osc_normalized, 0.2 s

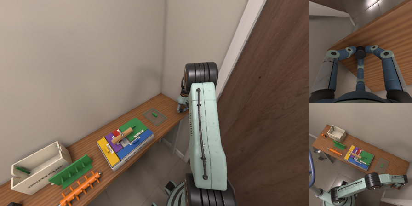R 327 -459 19, 0 1 -100, 87 49 1, 25, tips 0 -21 147, 18 10 147, -17 10 148. Base. Head -45 40. Camera 34 150 635, 54 -54 -65, -71 -70 0

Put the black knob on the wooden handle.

[0.000, 0.000, 0.066, 0.000, 0.000, 0.000, 0.87, 0.000, 0.015, -0.008, -0.017, -0.010, -0.011, 0.021, -0.016, -0.017, 0.000, 0.000, 0.000, 0.000, 0.000]
